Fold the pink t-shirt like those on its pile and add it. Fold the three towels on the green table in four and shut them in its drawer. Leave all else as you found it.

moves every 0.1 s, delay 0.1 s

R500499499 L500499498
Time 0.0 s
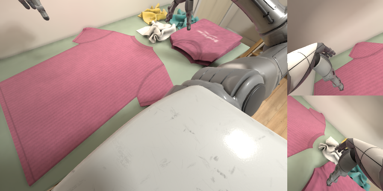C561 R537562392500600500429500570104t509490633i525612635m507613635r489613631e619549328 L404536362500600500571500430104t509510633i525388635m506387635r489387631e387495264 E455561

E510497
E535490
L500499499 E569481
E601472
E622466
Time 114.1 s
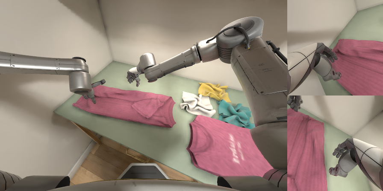C549 R481615387499600501427499569045t514520634i524582635m506582635r489582631e573526335 L419613351500600500567500425045t514480634i525418635m507419636r489418631e365525302 E500549

R535499503499505499500 L529499515500505500500 B497504525
R536499503500505500500 L530498515500505500500 B497504526
R536499503500505500500e524498492 L531499515500505499500 B496505526
R536499502500505500500e521496492 L531499513501505499500 B496505525
R534498501500505500500 L529499512501505500500 B496505525
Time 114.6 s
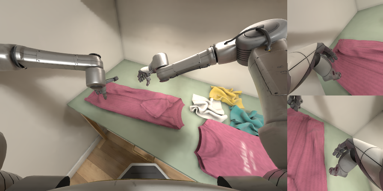C549 R500615389500600500434500575045t514520634i524582635m506582635r489582631e586525330 L435614360500600499560500420045t514480634i525418635m507419636r489418631e375527312 E500549

R535500500500505500500 L530499512500505500500 B496505525
R535500500500505500500 L530499512500505500500 B496504525
R534500499500505500500 L529499511501505500500 B496504524
R533499499500504500500 L529499510501505500500 B497504524
R532499498500504500500 L529499509500505499500 B497505523
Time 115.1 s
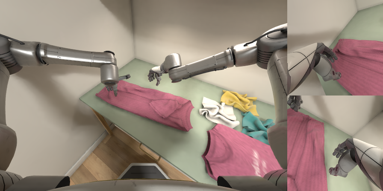C549 R518615390499600501441499581045t514520634i524582635m506582635r489582631e600526324 L450614366499600500552500415045t514480634i525418635m507419636r489418631e387529321 E500549

R530500498499504499500e515496490 L527499508500505499500 B497504522
R529500498499505499500e512494491 L526499507501504500500 B496504521
R528498497500504500500 L525498507501504500500 B497504521
R527499496500504500500 L525499506500504500500 B497504520
R525500497500504500500 L523499506500504499500 B497503519
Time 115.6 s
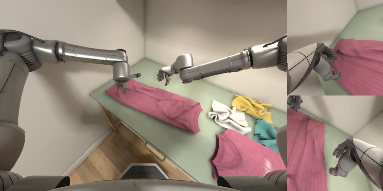C549 R532615389500600500447500585045t514520634i524582635m506582635r489582631e608524319 L463614371499600500546500411045t514480634i525418635m507419636r489418631e396530327 E500549

R523499497500503500500 L522500505501504499500 B497503517
R521498496500503500500 L520499504501503500500 B498503516
R520499496500503500500 L518499503500503500500 B498503515
R518500496500503500500 L516499503500503500500 B498503514
R516500496500503500500 L514499503 B498502512
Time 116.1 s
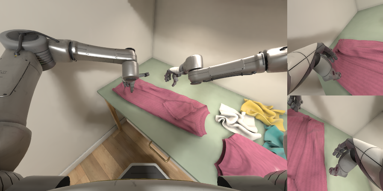C549 R545615388499600500453499588045t514520634i524582635m506582635r489582631e617524312 L475614374500600500539500408045t514480634i525418635m507419636r489418631e406531331 E500549

R513499497 L513499502501502500500 B498502511
R512499497500502499500 L511499501500502500500 B499502510
R510499497 L509499500500502499500 B499501508
R507499498500501500500 L507499501 B499501506
R506499498e499497500 L506499500 B499501505
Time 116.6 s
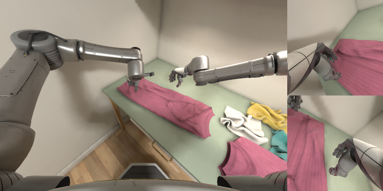C549 R552615387500600500456500590045t514520634i524582635m506582635r489582631e620524308 L481614375500600500536500407045t514480634i525418635m507419636r489418631e411532333 E500549

R504499497 L504499499500501500500
B500500501
R500499499
hold
hold
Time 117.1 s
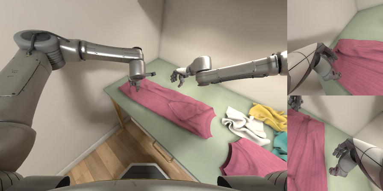C549 R553615386500600500456500590045t514520634i524582635m506582635r489582631e621523308 L483614375500600500535500406045t514480634i525418635m507419636r489418631e412532333 E500549

hold
Re501507501
Re506518498
Re509526496
Re508528496
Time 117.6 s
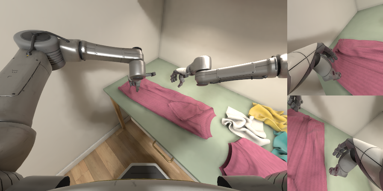C549 R553615386500600500456500590045t514520634i524582635m506582635r489582631e623529306 L483614375500600500535500406045t514480634i525418635m507419636r489418631e412532333 E500549

Re506529497
Re508531495
Re505532496
Re504534496 Le501503501
Re502534496
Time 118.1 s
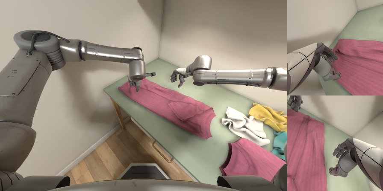C549 R553615386500600500456500590045t514520634i524582635m506582635r489582631e627545303 L483614375500600500535500406045t514480634i525418635m507419636r489418631e411532333 E500549

hold
hold
hold
hold
R492499503500499500500 L497499500
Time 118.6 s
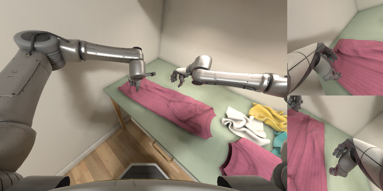C549 R553615386500600500456500590045t514520634i524582635m506582635r489582631e628549302 L483613375500600500535500406045t514480634i525418635m507419636r489418631e411532333 E500549

R483499508500498500500 L494499502500499500500
R473499512500497500500 L489500504500498500500
R467499515500497500500 L487501506500497500500
R463499518501496499500 L485502507500497500500
R461499520501496499500 L485502507500497500500
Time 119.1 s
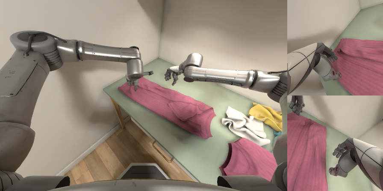C549 R540615394500600500451500587045t514520634i524582635m506582635r489582631e618552312 L478614378500600499539500408045t514480634i525418635m507419636r489418631e409533332 E500549

R460500521500496500500 L485502506501496500500
R459499521500495500500 L485503506501496500500
R460500520501495500500 L484504507500497500500
R460500521501496500500 L484504508500497500500
R461501521501496500500 L484504507500496500500
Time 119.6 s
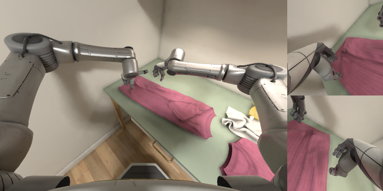C549 R521616404500600499445501583045t514520634i524582635m506582635r489582631e603554323 L471616382500600500544500410045t514480634i525418635m507419636r489418631e405533331 E500549

R461500522501495500500 L485505507500496500500
R462503521501496500500 L485506507501495500500
R462505521501496500500 L485506508501495500500
R463508522502496500500 L485507507500495500500
R464509522502496500500e446505511 L485508507500494500500
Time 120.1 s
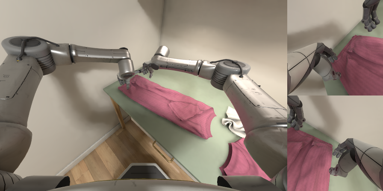C549 R501618416500600499438501579045t514520634i524582635m506582635r489582631e581556332 L463619386500600500551500414045t514480634i525418635m507419636r489418631e402535330 E500549

R467511519501497500500e445506508 L486508507500495500500
R472509517501497500500e448507503 L488507506500496500500
R479508512e456508501 L492506504500497500500
R486505508502498501500e466506501 L495504502501497500500
R494502503e481503500 L498501500
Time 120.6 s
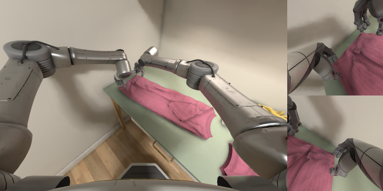C549 R486624425500600499434501575045t514520634i524582635m506582635r489582631e556559335 L457624390500600499558499418045t514480634i525418635m507419636r489418631e401538329 E500549

R499500500501500500500 L500499499
hold
hold
R502500498 L500501499
R502502498 L500502499
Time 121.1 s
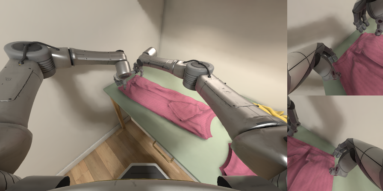C549 R485625426500600500433500575045t514520634i524582635m506582635r489582631e552559335 L456625390500600500559500419045t514480634i525418635m507419636r489418631e401539329 E500549

R501504499 L500504499500499500500
R501505498 L499506499500498500500
R501506498 L499508499500498501500
R501507498 L500508499
R501508498 L500508499500499500500
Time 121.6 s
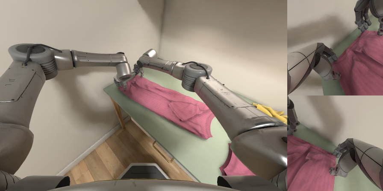C549 R485628426500600500433500575045t514520634i524582635m506582635r489582631e550561335 L456628390500600500560500420045t514480634i525418635m507419636r489418631e402541330 E500549

R501508497 L500508499
R501507497 L500507499500499500500
R501505498 L501505499
R501504498 L501504499
L500503499
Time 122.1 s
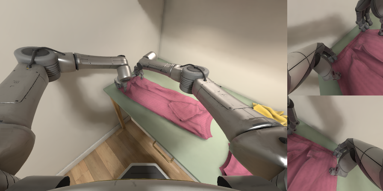C549 R485632426500600500433500575046t514520634i524582635m506581635r489582631e548564334 L456632390500600500561500421045t514480634i525418635m507419635r489418631e403544330 E500549

R501501497 L500502499m500499500
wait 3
Rt500500501i501500501
Rt500503501i501497501m500496500r500497500 L501502499t501496500i500503500m500503500r500503500
R502500497t501505500i500495500m500495500r500495500 L502502498t501495500i500504500m500505500r500505500
R502500496t501506500i500493500m500495500 L502502497t501495500i500504500r500505500
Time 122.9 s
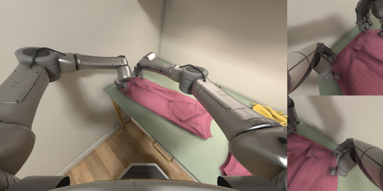C549 R485632426500600500433500575043t514520635i525581636m506580635r489581631e549564335 L456632390500600500561500421044t514479634i525419635m507420635r489419631e403544331 E500549

R503500495t501506500i500493500m500495500r500495500 L502501496t501495500i500505500m500505500r500505500
R503500495i500494500m500495500r500496500 L502501496t501495500i500505500m500505500r500505500
R503500495t501505500i500493500m500495500r500495500 L503501496i500505500m500505500r500505500
R502500495t501506500i500493500m500495500r500496500 L503501496t501495500i500505500m500505500r500505500
R502500496t501506500i500493500m500495500r500496500 L503501496t501495500i500505500m500505500r500505500
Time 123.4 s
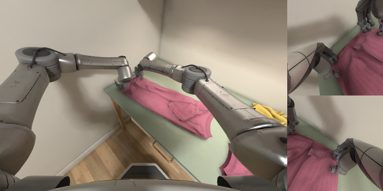C549 R486632425500600500433500575028t515527635i525571636m506572636r489573631e552564335 L457632389500600500561500421032t515473634i525424635m507427635r489427631e403544331 E500549

R503500496t501506500i500492500m500495500r500496500 L503501496t501495500i500505500m500505500r500505500
R503500495t501506499i500492499m500494499r500496500 L503501496t501495500i500506500m500505500r500505500
R503501495t501506500i500492499m500494500r500496500 Lt501496500i500506500m500505500r500505500
R503501496t501506500i500492499m500495500r500496500 L502501496t501495500i499507500m500505500r500505500
R503500496m500495500r500496500 L503502496t501495500i499508499m500506500r500505500
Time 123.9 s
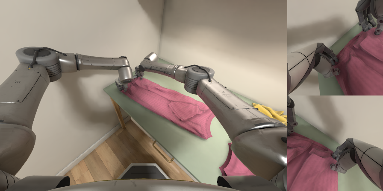C549 R487632424500600500433500575013t516534634i525561636m506565635r489568631e555564335 L457632388500600500561500421020t516467634i525429636m507433636r489434631e403544331 E500549

R503501495t501506500i499494500m500494500r500496500 L503502496t501495500i499508499m500506500r500505500
Rt501507500i499494499r500495500 L503502496t501495500i500508499m500506500r500505500
R503501496t501507499i499493498m500494499r500495500 L503502496t501495500i500507500m500506500r500505500
R503501496t501508499m500493499r500495500 Lt501495500i500507499m500507499r500505500
Rt501504499i499497499m500493499r500495500 Lt501494500i500507499m500502499r500505500
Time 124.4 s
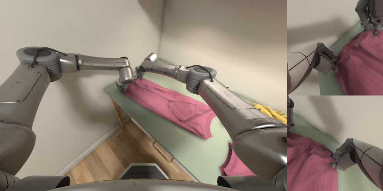C549 R488632423500600500433500575003t516538636i526556636m507559636r489561631e557564335 L458632387500600500562500421007t517461635i525438636m507439636r489442631e404544331 E500549

Rt501505499m500497499r500495500 L502502498t501493500i500508499r500505500
Rt502519494i497489496m499494496r500493500 Lt501495499i499506499m499502499r500503500
Rt504531487i495482492m499490494 Lt502483494i497511496m499508498r500502500
Rt505540481i494477490m499487493 Lt504470487i495518492m499513495
Rt505538481 Lt505461481i495523489m499515494
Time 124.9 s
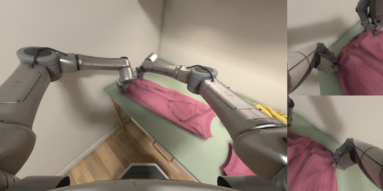C549 R488632423500600500433500575000t517541635i526556636m507557636r489552631e558564335 L459632387500600500562500421001t517459635i525441637m506442636r489448632e404544331 E500549

Rt505538481 Lt505462481
R501502498500500500500t505538481 Lt505462481
Rt505538481 Lt505462481
Rt505538481 Lt505462481
R502500497t505538481 L501500498t505462481
R503496497t505538481 L502497497500501500500t505462481
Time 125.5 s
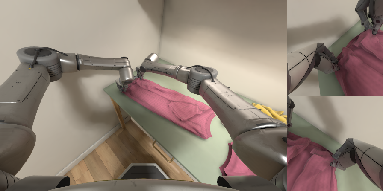C549 R488632423500600501433499575000t517541635i525555636m507557636r489551631e558564335 L459632387500600500561500421000t517458635i524442636m505443636r489449632e404544331 E500549

R505492496t505538481 L504492496t505462481
R506486495t505538481 L505486495500501500500t505463481
R507482494t505538481i494478489 L507482494500502500500t505463481
R507480493t505538481e511487502 L508481493t505463481
R508481493t505538481e512488501 L508481493500502500500t505463481
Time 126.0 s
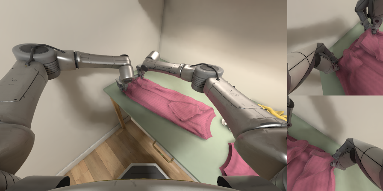C549 R490627421500600501433500575000t517541635i526555636m507556636r489551631e563562334 L460627385500600500560500420000t517457635i524442636m505443636r489449632e403541330 E500549

R509481493t505537481 L509481493500502500500t505463481
R509482492t505537481i493477489 L509482493499502500500t505463481
R510483492t505537482 L510483492499503500500t505463481
R511484491t505537482 L511483491500503500500t505463481
R511484491t505536482 L511484490500502500500t505463481
